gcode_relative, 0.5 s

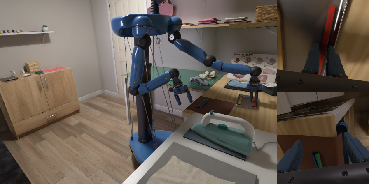R 357 -102 863, 43 0 -90, -90 0 -43, 85. L 729 279 828, 13 1 -99, 99 9 13, 18. Base. Camera 831 -1129 1380, -63 69 -36, 76 65 -6

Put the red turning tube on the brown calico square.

T2 G91 G1 X-0.4 Y-0.1 Z-10.4
